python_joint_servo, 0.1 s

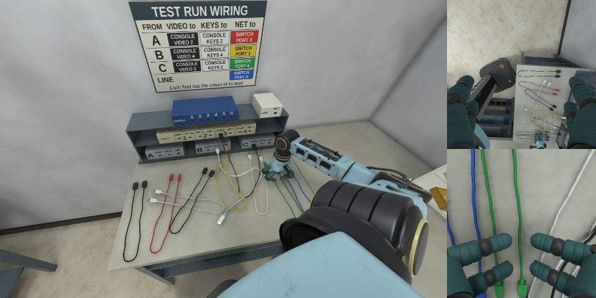R joints -31 58 21 101 62 -86 -67, 307 -502 27, -7 3 -100, 42 91 0, 18, tips 19 -17 109, 19 17 109, -19 17 109, -19 -17 109. L joints 148 17 -146 40 -33 115 -17, 500 276 574, 0 0 -100, 91 -43 0, 112, tips 19 66 131, 19 -66 131, -19 -66 131, -19 66 131. Torso joints 765. Base. Head -38 45. Camera 117 -52 648, 56 -44 -71, -62 -79 0
right.servo_j([-0.547, 1.011, 0.370, 1.759, 1.083, -1.502, -1.165])
right.gripper.move(0.018)
right.move_thumb(0.019, -0.017, 0.109)
right.move_index(0.019, 0.017, 0.109)
right.move_middle(-0.019, 0.017, 0.109)
right.move_ring(-0.019, -0.017, 0.109)
left.servo_j([2.579, 0.295, -2.544, 0.706, -0.584, 2.002, -0.296])
left.gripper.move(0.112)
left.move_thumb(0.019, 0.066, 0.131)
left.move_index(0.019, -0.066, 0.131)
left.move_middle(-0.019, -0.066, 0.131)
left.move_ring(-0.019, 0.066, 0.131)
torso.move(0.765)
base.move(0.000, 0.000, 0.000)
head.move(-0.664, 0.785)

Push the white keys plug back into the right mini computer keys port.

right.servo_j([-0.544, 1.009, 0.362, 1.753, 1.079, -1.495, -1.168])
right.move_thumb(0.019, -0.016, 0.109)
right.move_index(0.019, 0.016, 0.109)
left.servo_j([2.579, 0.295, -2.544, 0.705, -0.584, 2.003, -0.296])
